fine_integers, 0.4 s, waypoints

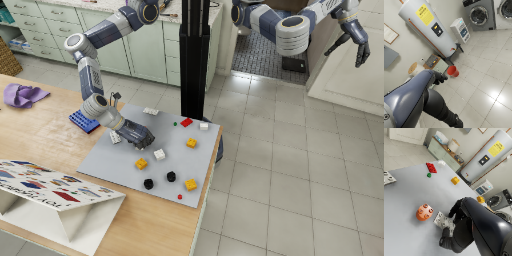R 515 -193 12, 1 3 -100, 9 100 3, 15, tips 17 26 106, 17 68 108, 6 43 74, -10 40 66, -21 39 59. L 242 589 261, 0 0 -100, -62 -78 0, 96, tips 15 12 123, 21 -106 124, 4 -106 125, -13 -107 122, -28 -104 102. Base. Camera 1008 10 702, -65 0 -76, -3 100 2
51484,-19299,1250,1429,31334,443,1479,1715,2575,10617,1709,6786,10788,641,4322,7443,-958,4015,6577,-2143,3910,5917,24177,58940,26062,-29618,10344,-40,9600,1507,1199,12309,2108,-10566,12423,400,-10620,12530,-1252,-10690,12154,-2813,-10438,10221,0,0,0

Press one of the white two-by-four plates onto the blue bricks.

51489,-19340,1067,1436,31326,432,795,1815,3075,10617,1809,6286,10788,640,4324,7455,-959,4015,6589,-2124,3911,5923,24201,58932,26060,-29618,10344,-46,9600,1507,1199,12309,2108,-10566,12423,400,-10620,12530,-1252,-10690,12154,-2813,-10438,10221,-3,-5,0
